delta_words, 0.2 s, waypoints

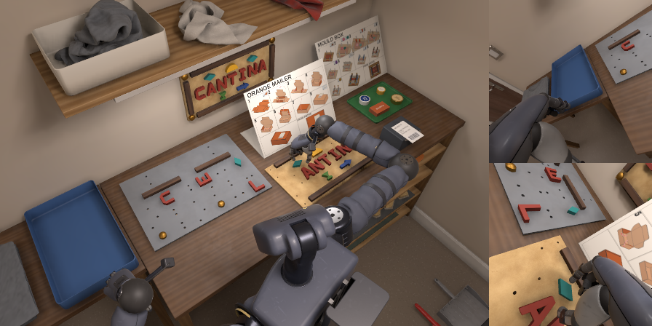R 204 1184 1013, 17 98 -8, -89 19 42, 26, tips 15 22 124, 15 83 127, 6 44 74, -10 40 66, -21 39 60. L -324 993 385, 0 100 0, 74 0 -67, 96, tips 15 12 123, 21 -106 124, 4 -106 125, -13 -107 122, -28 -104 102. Base. Camera 1246, -2 76 65, 100 3 0

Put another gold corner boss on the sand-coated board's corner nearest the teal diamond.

R left 34 up 12 near 19 tipaway 1 tipleft 1 close 4t500499501i500490499m500499500l500500500 L near 1 tipaway 0 B500500500
